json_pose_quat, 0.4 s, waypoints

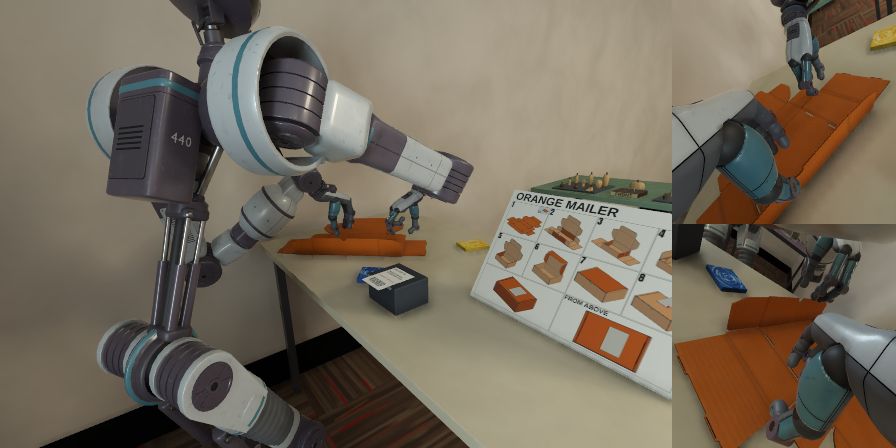R 757 -143 42, -10 9 -99, -74 66 14, 34, tips 24 21 139, 23 96 141, 8 54 93. L 563 4 114, 10 -1 -99, -99 12 -10, 45, tips 21 -24 154, 30 -89 155, 6 -90 155. Base. Camera -433 -581 481, 82 50 -29, 50 -86 -9
{"right": {"position": [0.757, -0.143, 0.042], "rotation": [0.027, 0.409, -0.910, -0.064], "gripper": 0.034, "thumb": [0.024, 0.021, 0.139], "index": [0.023, 0.096, 0.141], "middle": [0.008, 0.054, 0.093]}, "left": {"position": [0.563, 0.004, 0.114], "rotation": [0.035, -0.663, 0.747, -0.037], "gripper": 0.045, "thumb": [0.021, -0.024, 0.154], "index": [0.030, -0.089, 0.155], "middle": [0.006, -0.090, 0.155]}, "base": [0.000, 0.000, 0.000]}

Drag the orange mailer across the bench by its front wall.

{"right": {"position": [0.757, -0.143, 0.041], "thumb": [0.024, 0.021, 0.138], "index": [0.023, 0.095, 0.140]}, "left": {"position": [0.565, 0.002, 0.051], "rotation": [0.055, -0.790, 0.609, -0.048], "gripper": 0.034, "thumb": [0.021, -0.031, 0.153], "index": [0.030, -0.085, 0.154], "middle": [0.006, -0.086, 0.154]}}
